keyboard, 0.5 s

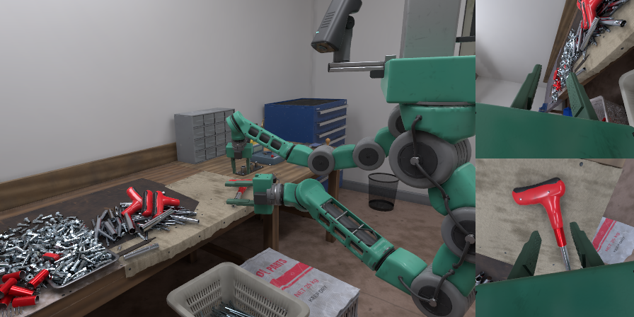R 4 434 1390, 5 97 24, 98 1 -22, 54. L -43 351 922, -97 3 24, 3 100 1, 46. Base. Camera 531, -1 26 97, 100 3 0

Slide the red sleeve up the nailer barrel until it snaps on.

R> r13 s1
